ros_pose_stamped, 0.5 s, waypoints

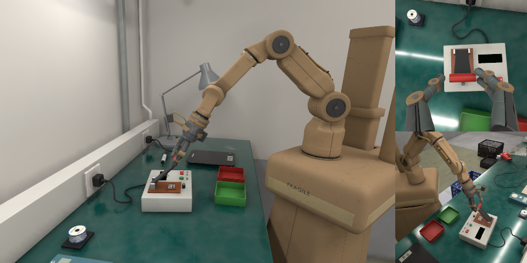R 416 -259 152, 40 -27 -87, -56 -83 0, 51, tips 0 -34 122, 10 28 123, -10 34 124. Camera 779 336 422, -58 -78 -25, -81 59 3
pose: {position: {x: 0.4165, y: -0.2590, z: 0.1516}, orientation: {x: 0.926, y: -0.282, z: 0.240, w: 0.071}}
gripper: {position: 0.0511}
thumb: {thumb_x: 0.0000, thumb_y: -0.0345, thumb_z: 0.1224}
index: {index_x: 0.0097, index_y: 0.0285, index_z: 0.1230}
middle: {middle_x: -0.0097, middle_y: 0.0335, middle_z: 0.1241}

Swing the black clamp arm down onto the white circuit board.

pose: {position: {x: 0.3906, y: -0.2401, z: 0.1131}, orientation: {x: 0.939, y: -0.285, z: 0.185, w: 0.056}}
gripper: {position: 0.0459}
thumb: {thumb_x: 0.0000, thumb_y: -0.0342, thumb_z: 0.1215}
index: {index_x: 0.0097, index_y: 0.0256, index_z: 0.1232}
middle: {middle_x: -0.0097, middle_y: 0.0262, middle_z: 0.1230}
